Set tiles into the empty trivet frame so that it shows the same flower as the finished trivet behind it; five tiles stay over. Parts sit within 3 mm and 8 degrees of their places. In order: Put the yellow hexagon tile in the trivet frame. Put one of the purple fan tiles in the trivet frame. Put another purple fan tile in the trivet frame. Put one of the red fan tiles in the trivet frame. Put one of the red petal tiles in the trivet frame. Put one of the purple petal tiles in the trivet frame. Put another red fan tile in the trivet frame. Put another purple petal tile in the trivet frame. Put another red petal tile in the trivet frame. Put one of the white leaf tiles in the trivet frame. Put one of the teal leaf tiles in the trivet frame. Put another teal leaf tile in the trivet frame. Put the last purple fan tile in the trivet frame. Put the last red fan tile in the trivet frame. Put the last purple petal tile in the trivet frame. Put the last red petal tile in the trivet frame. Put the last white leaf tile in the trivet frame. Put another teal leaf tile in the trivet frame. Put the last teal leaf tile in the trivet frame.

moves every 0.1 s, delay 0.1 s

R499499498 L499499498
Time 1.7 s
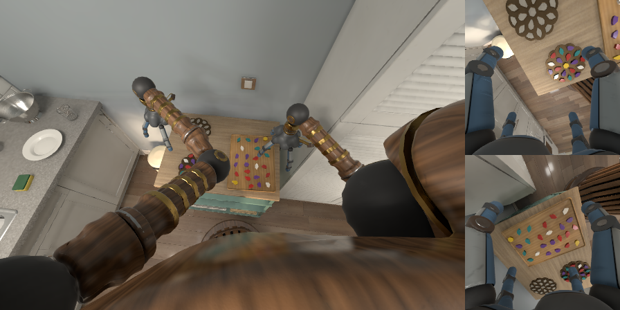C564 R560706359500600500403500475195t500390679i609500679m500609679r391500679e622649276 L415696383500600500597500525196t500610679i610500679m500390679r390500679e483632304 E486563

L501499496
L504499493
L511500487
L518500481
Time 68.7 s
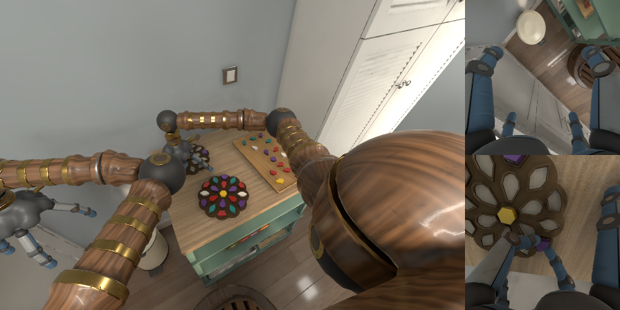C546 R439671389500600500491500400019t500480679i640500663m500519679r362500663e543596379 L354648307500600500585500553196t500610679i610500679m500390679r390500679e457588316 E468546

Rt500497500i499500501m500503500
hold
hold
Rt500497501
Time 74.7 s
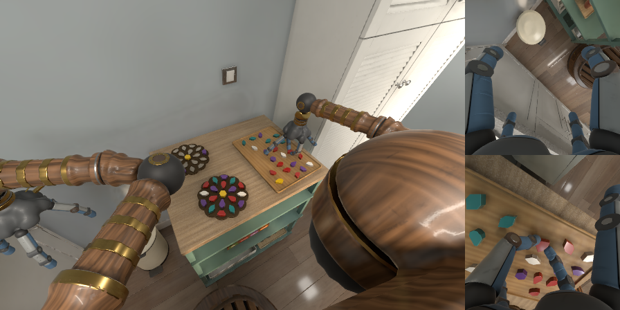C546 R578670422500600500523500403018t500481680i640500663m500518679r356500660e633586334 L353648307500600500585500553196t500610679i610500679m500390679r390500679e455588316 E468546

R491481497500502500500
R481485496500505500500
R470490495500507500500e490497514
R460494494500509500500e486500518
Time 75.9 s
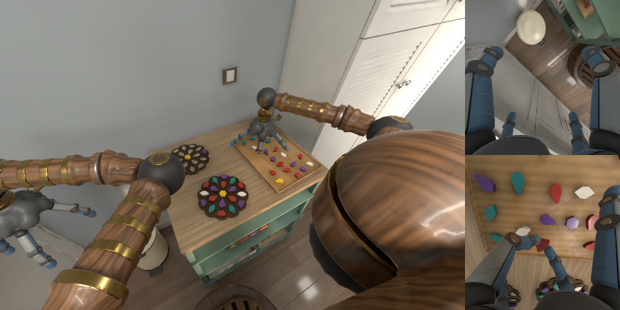C546 R528662416500600500481500402018t500481680i640500663m500519680r361500663e611588357 L353648307500600500585500553196t500610679i610500679m500390679r390500679e456588316 E468546

R448499492500513501500
R448498492500512500500
R447499492500512500500
R447499492500513501500e458505521
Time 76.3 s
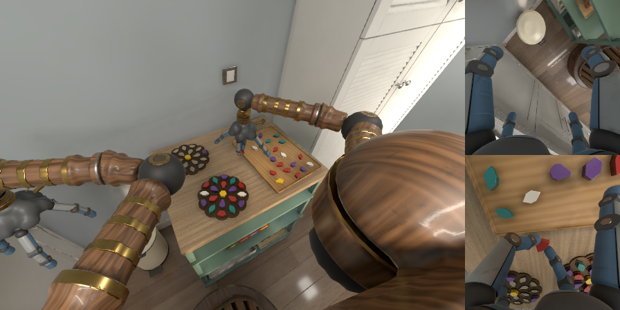C546 R505662413500600500462500407018t500481680i640500663m500519680r361500663e595591367 L353648307500600500585500553196t500610679i610500679m500390679r390500679e456588316 E468546

R448499492500513501500
R448498492501513500500
R447499492501513500500
R447499491500512500500e452503514
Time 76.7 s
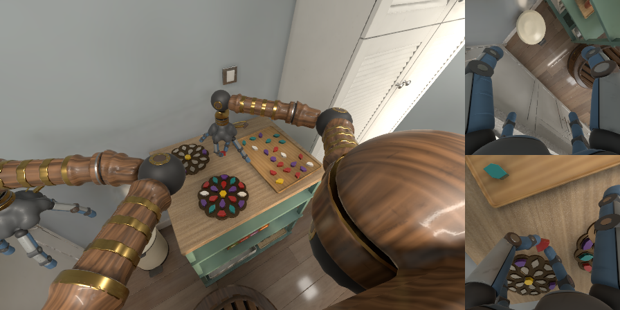C546 R482662410501600500444500417018t500481680i640500663m500519680r361500663e577592374 L353648307500600500585500553196t500610679i610500679m500390679r390500679e456588316 E468546

R447499491500512501500e452501512
R447498492501513501500e451501510
R448499492501513501500e451504507
R448499492501513500500e449502505
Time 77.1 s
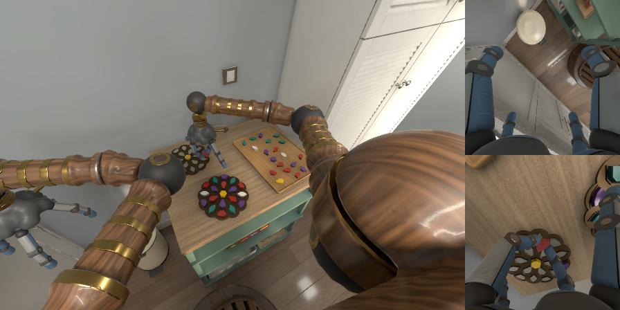C546 R459662408500600500429500430018t500481680i640500663m500519680r361500663e556593379 L354648306500600500585500553196t500610679i610500679m500390679r390500679e457588316 E468546

R448499492500513500500e447500503
R447500492500512501500e447501500
R447504492501512501500e447502497
R452508492501512501500
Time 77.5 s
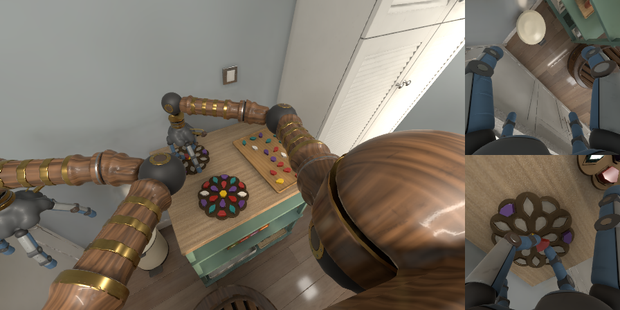C546 R436663405501600499416500445018t500481680i640500663m500519680r361500663e534593379 L354648307500600500585500553196t500610679i610500679m500390679r390500679e457588316 E468546

R461508493501510501500
R473505495501507501500
R486501497
R495500499
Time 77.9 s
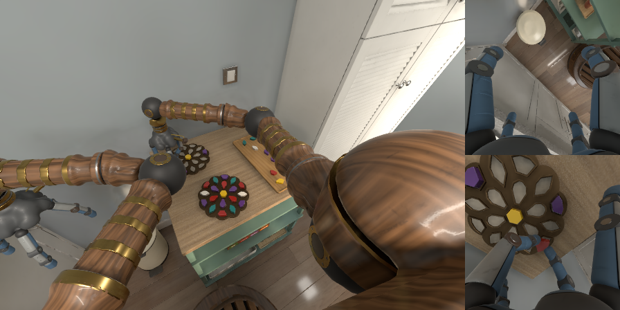C546 R421666403500600499410500457018t500481680i640500663m500519680r361500663e522594377 L354648307500600500585500553196t500610679i610500679m500390679r390500679e457588316 E468546

hold
hold
hold
R500502497500501500500
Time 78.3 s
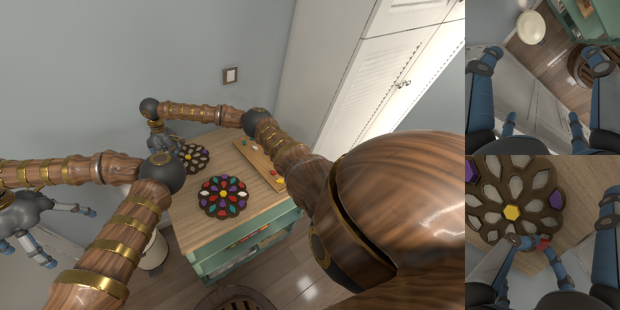C546 R420666403500600500410500457018t500481680i640500663m500519680r361500663e522594377 L354648307500600500585500553196t500610679i610500679m500390679r390500679e457588316 E468546

R500505497
R500507497
R500506498
R500503499
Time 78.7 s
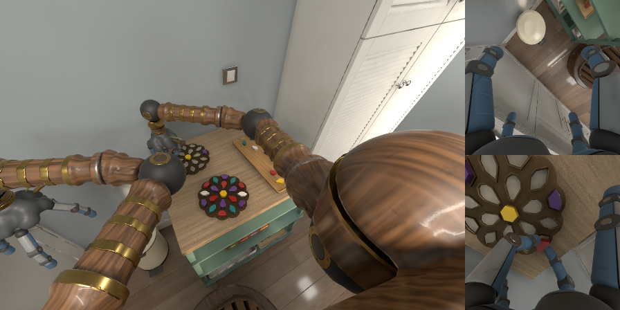C546 R420669402500600499409500458018t500481680i640500663m500519680r361500663e522596376 L354648307500600500585500553196t500610679i610500679m500390679r390500679e457588316 E468546

hold
R500499499
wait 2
R500500498
hold
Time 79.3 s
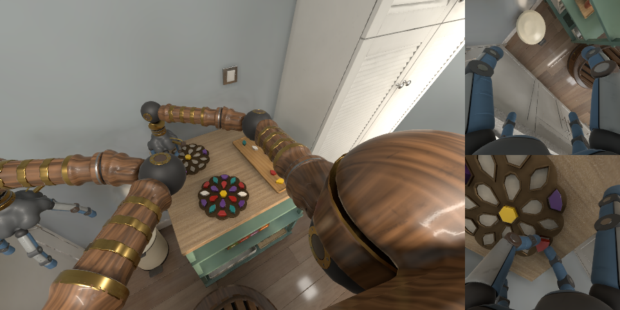C546 R420670402500600499409500458018t500481680i640500663m500519680r361500663e522596376 L354648307500600500585500553196t500610679i610500679m500390679r390500679e457588316 E468546

R500501498
R500502499
hold
hold
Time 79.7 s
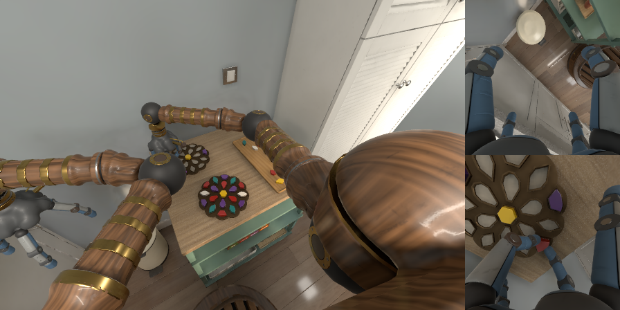C546 R420671402500600499409500458018t500481680i640500663m500519680r361500663e521597376 L354648307500600500585500553196t500610679i610500679m500390679r390500679e457588316 E468546

hold
Ri501500499m500499499
Rt500501500i501500500m500499500
Rt500499500i501500500m500501500
Rt500498500m500502500
Rt500497500m500502500
Rt500496500m500503500
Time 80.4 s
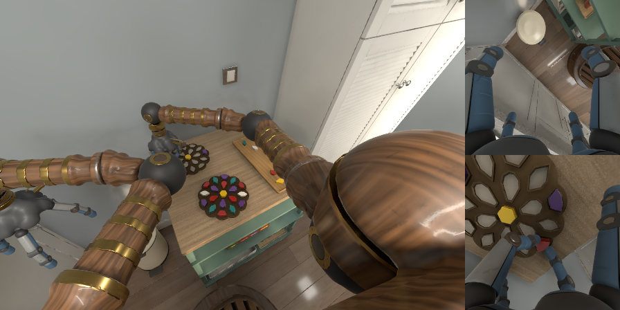C546 R420671402500600499409500458021t500480679i640500663m500520680r361500663e522597376 L354648307500600500585500553196t500610679i610500679m500390679r390500679e457588316 E468546

Rt500493500i503500498m500505499r497500498
Ri505500496m500503499r495500497
R500500499t500494500i505500495r495500496
Ri504500496
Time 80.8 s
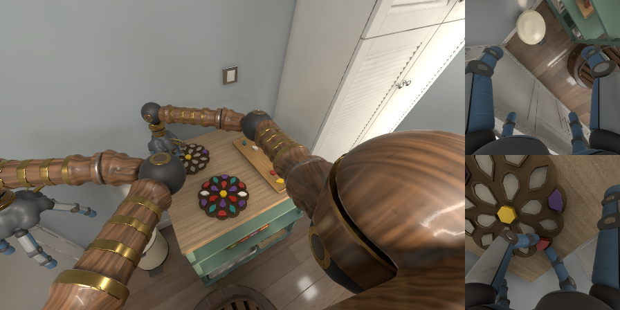C546 R420671402500600500409500458030t500475679i642500661m500524679r357500660e521597376 L354648307500600500585500553196t500610679i610500679m500390679r390500679e457588316 E468546

Rr498500498
Rt500498501
R500495498t500499501i501500499
R500488498e497493501
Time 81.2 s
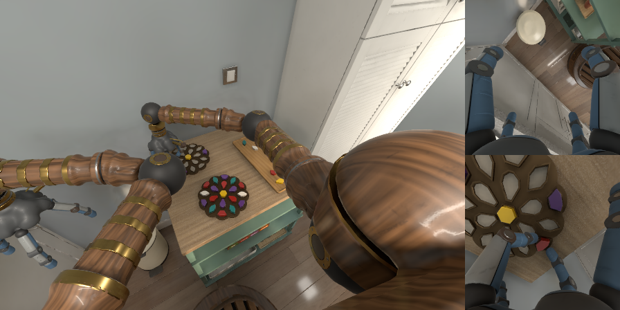C546 R420671402500600499409500458031t500473678i645500658m500524679r355500658e521596376 L354648307500600500585500553196t500610679i610500679m500390679r390500679e457588316 E468546

R503482499500501500500t500502501e498489503
R508481499500503499500t500503500
R517486498500506500500
R528490498500509500500
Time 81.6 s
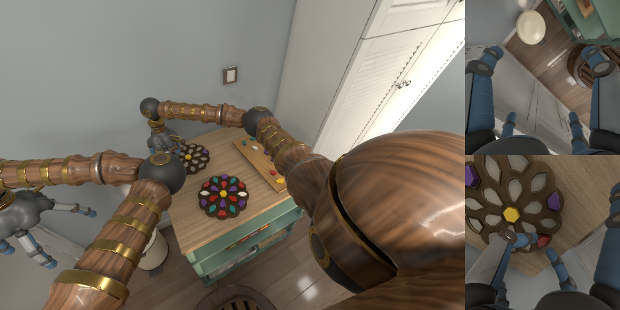C546 R422664402500600500408500461030t500475679i646500657m500524679r354500658e526593378 L354648307500600500585500553196t500610679i610500679m500390679r390500679e457588316 E468546

R539495499500512500500
R547497499500515500500e542507502
R551499499500517499500e545507500
R551500498499517499500e545509497
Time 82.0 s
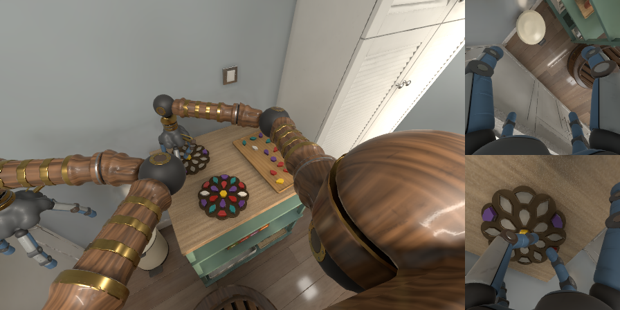C546 R440662402500600501402500480029t500475679i646500657m500524679r354500658e545596379 L354648307500600500585500553196t500610679i610500679m500390679r390500679e457588316 E468546

R551500498499517500500e545509495
R551499498499517499500e544508493
R551499498499516499500e543507491
R551500498499516499500
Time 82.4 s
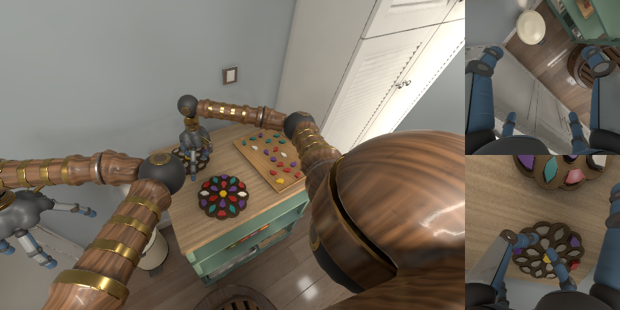C546 R462662402500600500400500506029t500475679i646500657m500524679r354500658e566599375 L354648307500600500585500553196t500610679i610500679m500390679r390500679e457588316 E468546

R551500498499517499500
R551499498499517499500
R550499499500516499500e540506483
R551499499500516499500e540504481
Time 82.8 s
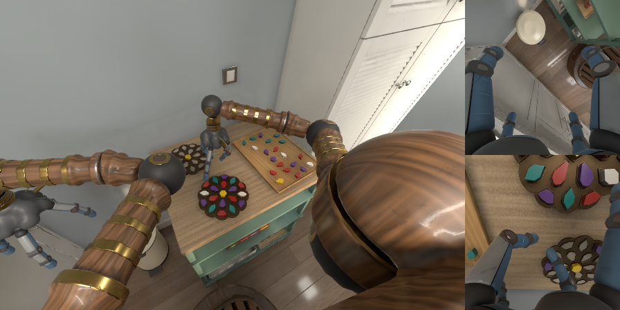C546 R485662401499600500405500531029t500475679i646500657m500524679r354500658e586603368 L353648307500600500585500553196t500610679i610500679m500390679r390500679e456588316 E468546

R551499498499517499500e539505479
R551499498499517500500e537506477
R550499498500516500500e537502476
R550499498500516499500e538487479
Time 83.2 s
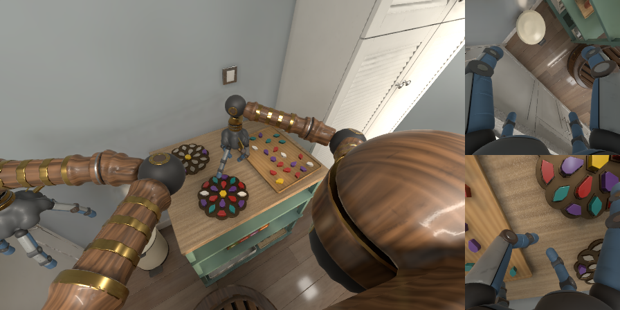C546 R507662401499600500416499554029t500475679i646500657m500524679r354500658e604605357 L353648307500600500585500553196t500610679i610500679m500390679r390500679e456588316 E468546

R550499499500517499500e537484478
R551499499499517499500e533495474
R551499498499516500500e530502471
R550499498500516500500e527502471
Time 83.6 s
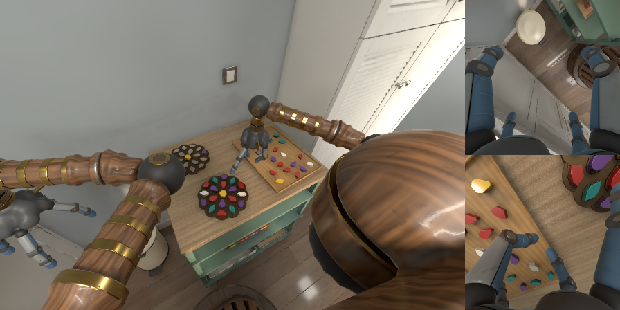C546 R530662401500600500432500573029t500475679i646500657m500524679r354500658e620602344 L353648307500600500585500553196t500610679i610500679m500390679r390500679e456588316 E468546

R550499498500517499500e525502471
R550500498500517499500e523501471
R546502498500515499500
R539504498500512500500
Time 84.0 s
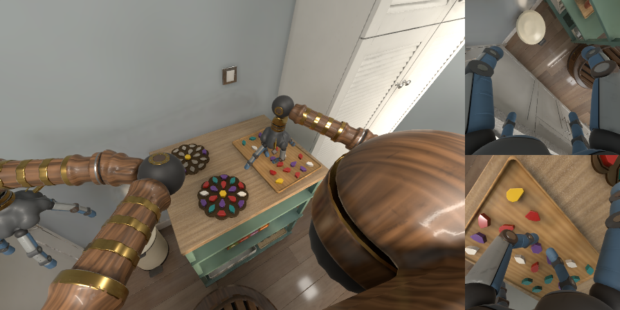C546 R552663401500600500453500588029t500475679i646500657m500524679r354500658e631603330 L353648307500600500585500553196t500610679i610500679m500390679r390500679e455588316 E468546

R526504499500509500500
R513502499500505499500
R505500499
hold
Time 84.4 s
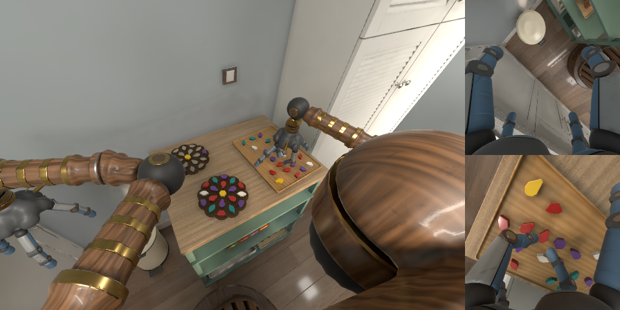C546 R561665400499600500463500593029t500475679i646500657m500524679r354500658e633604325 L353648307500600500585500553196t500610679i610500679m500390679r390500679e455588316 E468546

hold
hold
R497505497500506500500
R495511496500511500500
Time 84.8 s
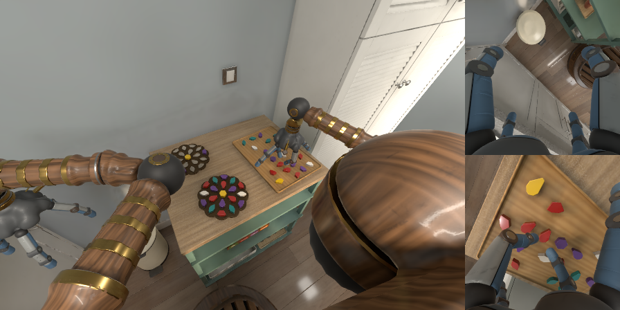C546 R561665400500600500466500594029t500475679i646500657m500524679r354500658e633605325 L353648307500600500585500553196t500610679i610500679m500390679r390500679e455588316 E468546

R496513496500508500500
R498511498
R500507499
R500503498
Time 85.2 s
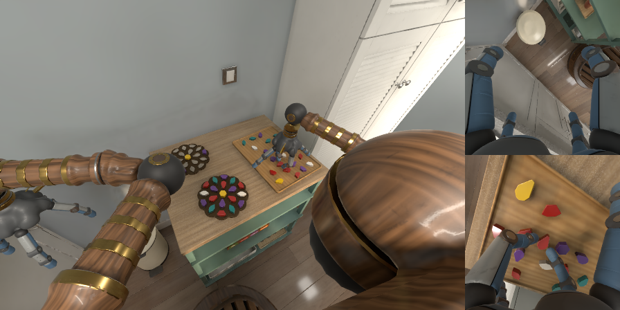C546 R560671400500600500473500596029t500475679i646500657m500524679r354500658e632609324 L353648307500600500585500553196t500610679i610500679m500390679r390500679e455588316 E468546

hold
hold
hold
Rt500505500m500495500
hold
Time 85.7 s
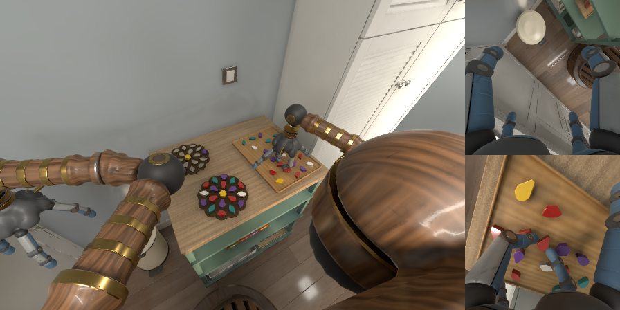C546 R560671400500600500473500596029t500476679i646500657m500524679r354500658e632609324 L353648307500600500585500553196t500610679i610500679m500390679r390500679e455588316 E468546

Rt500505500m500494500
Rt500503500
Rt500502499i498500502m500497498r502500502
Ri497500503r504500503
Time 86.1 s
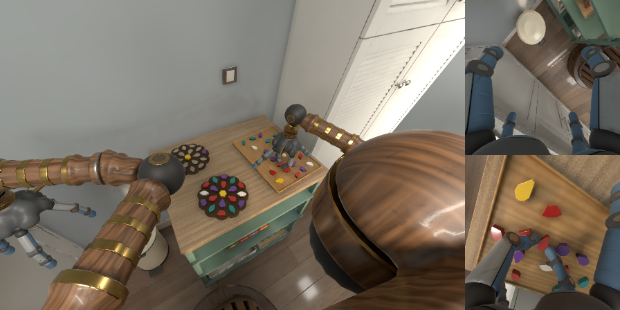C546 R560671400500600500473500596021t500480680i646500657m500521680r354500658e632609324 L353648307500600500585500553196t500610679i610500679m500390679r390500679e455588316 E468546

R499495499i496500504r505500504
R499487499i496500504r504500503e501492505
R497482499e500489508
R492482500i499500501r502500502
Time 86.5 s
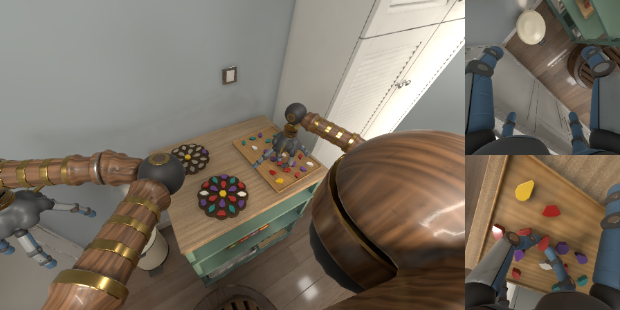C546 R560668400500600500473500596021t500480679i642500661m500521679r359500661e633606325 L353648307500600500585500553196t500610679i610500679m500390679r390500679e455588316 E468546

R482485502
R471490503
R461494505500501500500
R453497507
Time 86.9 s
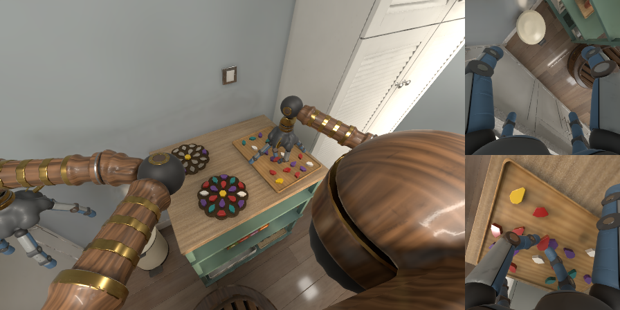C546 R551662401500600500473500596021t500480679i641500662m500521679r361500663e627605335 L353648307500600500585500553196t500610679i610500679m500390679r390500679e455588316 E468546

R449499507500501500500e469500536
R449499507
R449499507501501500500
R449499506
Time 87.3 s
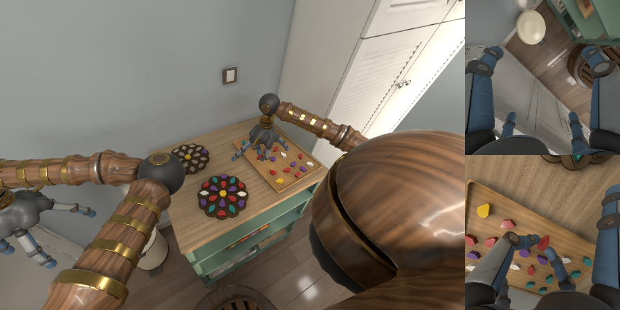C546 R529662405500600499475501597021t500480679i641500662m500521679r361500663e613606349 L353648307500600500585500553196t500610679i610500679m500390679r390500679e456588316 E468546

R449499506500501501500e461500530
R449498507500501501500e460497529
R449498507501501500500e458498527
R448499507501501500500e457499524
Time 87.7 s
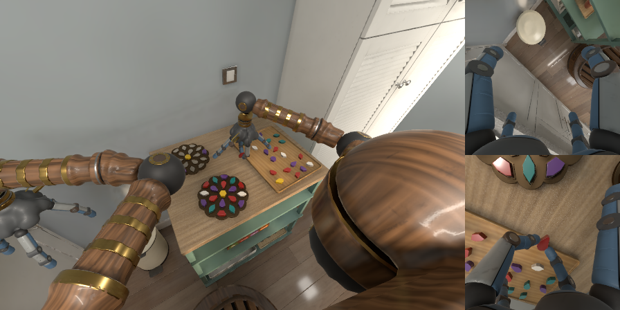C546 R507662409500600499477501597021t500480679i641500662m500521679r361500663e595605362 L353648307500600500585500553196t500610679i610500679m500390679r390500679e456588316 E468546

R448499507501501501500e456498522
R449499507501501501500e455497520
R449499507501501501500e454497518
R449498507501501501500e452497516
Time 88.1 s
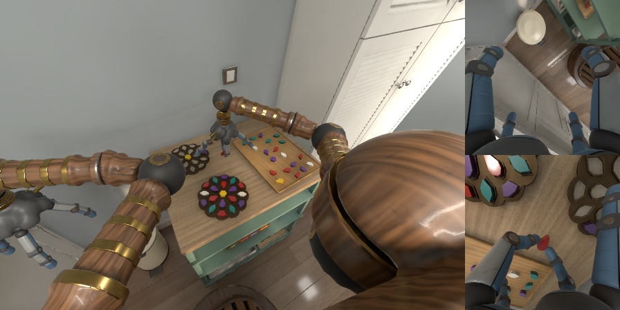C546 R484663412500600499478501598021t500480679i641500662m500521679r361500663e576604371 L353648307500600500585500553196t500610679i610500679m500390679r390500679e456588316 E468546

R449500507501501500500e451496514
R449505507501501500500e450496511
R453507506501501501500e454497508
R462506505
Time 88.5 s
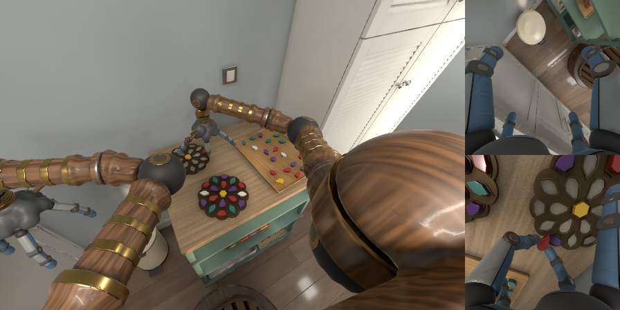C546 R462664416501600499480501598021t500480679i641500662m500521679r361500663e555602376 L354648307500600500585500553196t500610679i610500679m500390679r390500679e457588316 E468546

R474504503
R487502501
R496500500
R499499499
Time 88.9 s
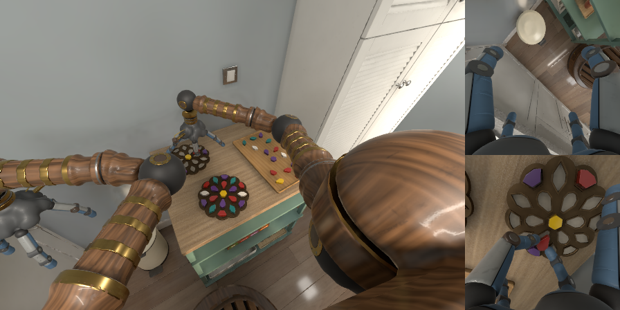C546 R452666418500600499481501598021t500480679i641500662m500521679r361500663e548601377 L354648306500600500585500553196t500610679i610500679m500390679r390500679e457588316 E468546

hold
hold
R500503498500501500500
R500506498
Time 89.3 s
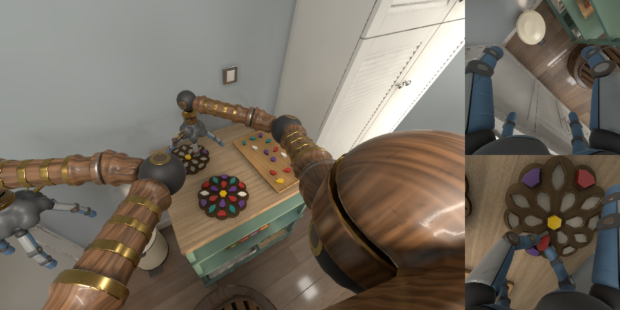C546 R452666418500600500481500598021t500480679i641500662m500521679r361500663e548602377 L354648307500600500585500553196t500610679i610500679m500390679r390500679e457588316 E468546

R500506498
R500505498
R500503498
R500501499
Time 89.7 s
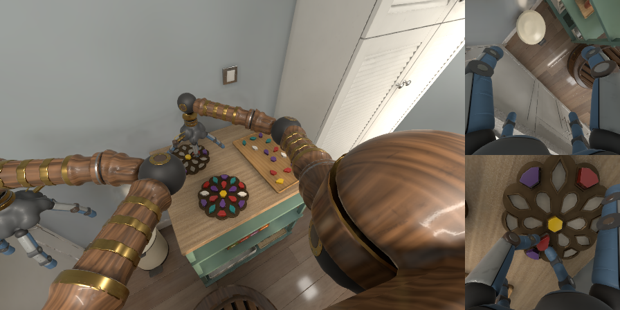C546 R452669418500600499481501598021t500480679i641500662m500521679r361500663e548604376 L354648306500600500585500553196t500610679i610500679m500390679r390500679e457588316 E468546

hold
hold
R500499498
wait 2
R501499498500499500500
R501500498
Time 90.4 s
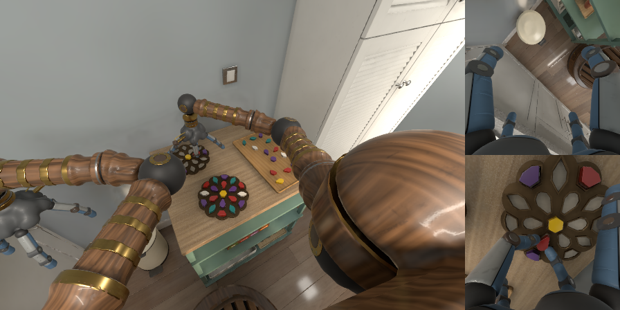C546 R452670418500600499481500598021t500480679i641500662m500521679r361500663e549604376 L354648306500600500585500553196t500610679i610500679m500390679r390500679e457588316 E468546

R500501498
R500501499
R500501499
hold
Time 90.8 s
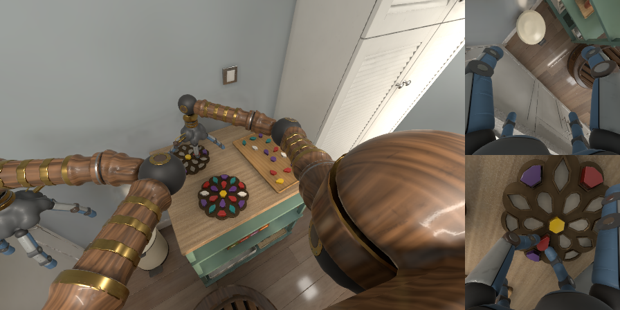C546 R453671418500600499480501598021t500480679i641500662m500521679r361500663e549604376 L354648307500600500585500553196t500610679i610500679m500390679r390500679e457588316 E468546

hold
hold
Rt500501499m500499499
Rt500501500m500499500
Rt500499500m500501500
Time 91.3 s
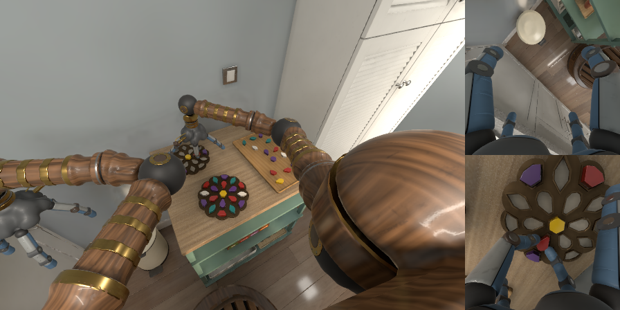C546 R453671418500600499480501598022t500479679i641500662m500521679r361500663e549604376 L354648306500600500585500553196t500610679i610500679m500390679r390500679e457588316 E468546

Rt500498500m500502500
Rt500497500m500503500
Rt500497500m500503500
Ri501500499m500502500r498500499
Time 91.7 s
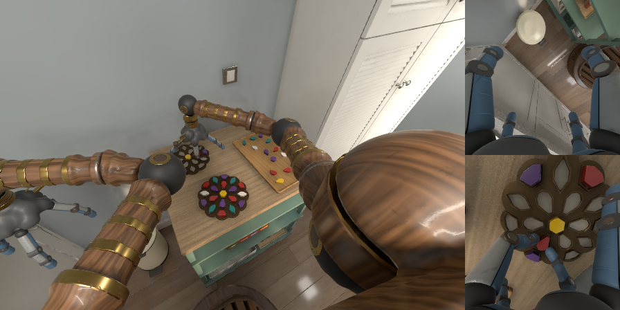C546 R453671418500600499480501598027t500477679i641500662m500524679r361500663e549604376 L354648307500600500585500553196t500610679i610500679m500390679r390500679e457588316 E468546

Rt500498500
Rt500498500
Rt500498500
R500494498t500498501
R500487498t500498501
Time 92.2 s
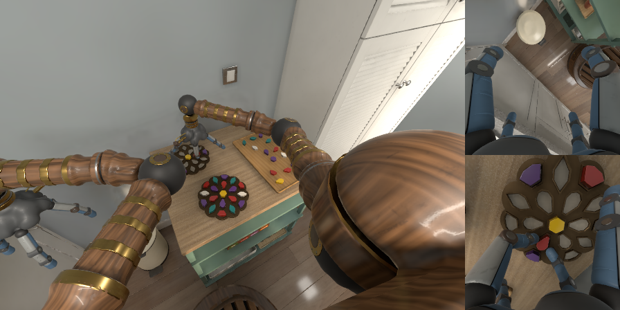C546 R453671418500600499480501598029t500476679i640500663m500524679r359500662e549604376 L354648306500600500585500553196t500610679i610500679m500390679r390500679e457588316 E468546

R503482498501499500500t500499500i504500497r499500499
R508482497t500501500i505500496r497500497e505490503
R518486496500498500500i505500495r496500496
R530490495499496500500t500501500
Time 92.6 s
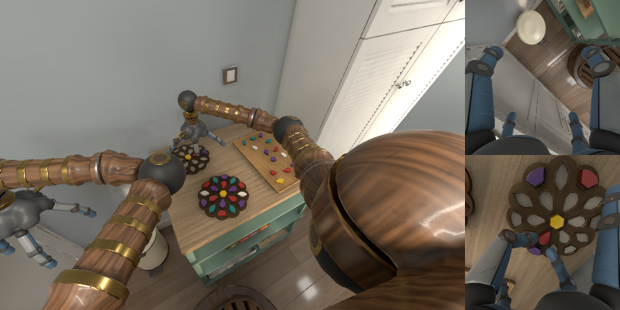C546 R455664417500600500479500598030t500475679i643500660m500524679r358500661e553601377 L354648306500600500585500553196t500610679i610500679m500390679r390500679e457588316 E468546

R540495493499495500500i503500497
R548497492500494500500r498500499e541503492
R552499491500494499500i505500496e545503489
R553498492500494499500i505500496e544502487
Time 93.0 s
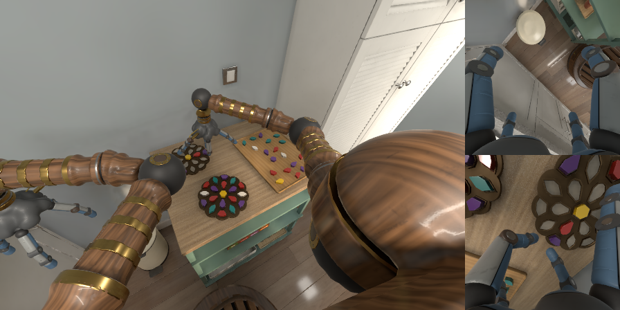C546 R474662414499600500471499596030t500475679i642500661m500524679r354500657e572603372 L354648306500600500585500553196t500610679i610500679m500390679r390500679e457588316 E468546

R552499491499494499500e543502485
R553499492499494500500e543502482
R553499491499493500500e542502480
R553499491499493499500e541500479
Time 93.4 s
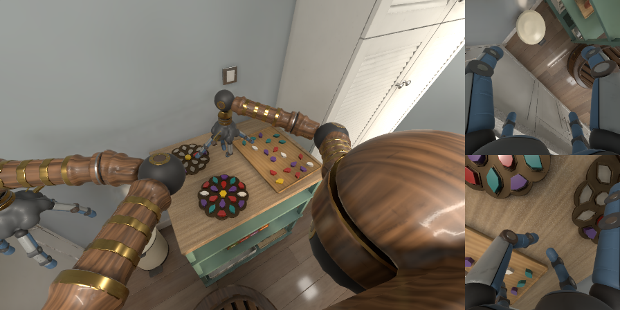C546 R497662411499600500462499593030t500475679i645500659m500524679r354500657e593604364 L353648307500600500585500553196t500610679i610500679m500390679r390500679e456588316 E468546

R553499491500494499500e539499477
R553499492500494499500e538498475
R553499491499494499500e536498474
R553499491499494499500e534498473
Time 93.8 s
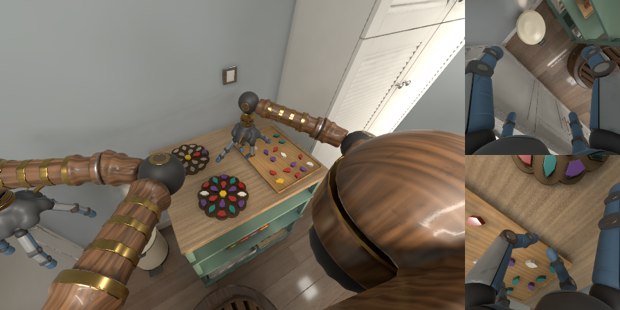C546 R520663408499600500453499588030t500475679i645500659m500524679r354500657e611604352 L353648307500600500585500553196t500610679i610500679m500390679r390500679e456588316 E468546

R553498492500494499500e534496471
R553499492500494500500e532494470
R552499491499494500500e529496469
R552499491500494499500e527496468
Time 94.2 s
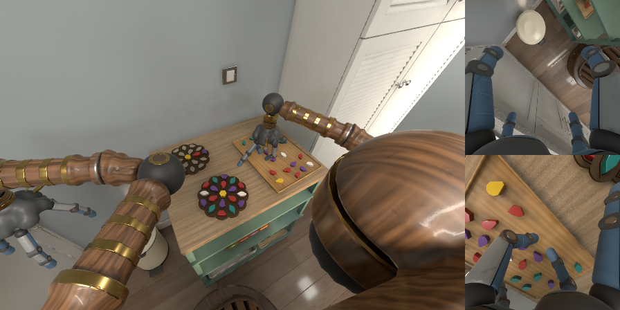C546 R544662404499600500445500583030t500475679i645500659m500524679r354500657e626602337 L353648307500600500585500553196t500610679i610500679m500390679r390500679e456588316 E468546

R552499491500494499500e526496467
R553499491500493499500e524493468
R548501492500494499500
R540504493500496500500
